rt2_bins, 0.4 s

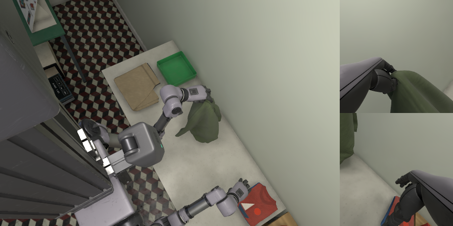R 572 -272 234, 17 3 -99, 97 18 17, 96, tips 15 -12 123, 26 105 124, 5 106 125, -16 106 122, -40 102 103. L 607 161 471, 46 -13 -88, -84 26 -48, 0, tips 20 -63 115, 23 -80 129, 5 -50 126, -13 -69 121, -33 -70 110. Base. Camera 130 -190 1641, 23 30 -93, 87 -49 6

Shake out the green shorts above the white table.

0 128 128 128 128 128 128 0 128 128 128 128 128 128 128 128 128 128 128 128 128 128 128 127 128 189 120 108 132 255 128 128 128 128 128 128 128 128 128 128 128 128 128 128 128 128 128 128
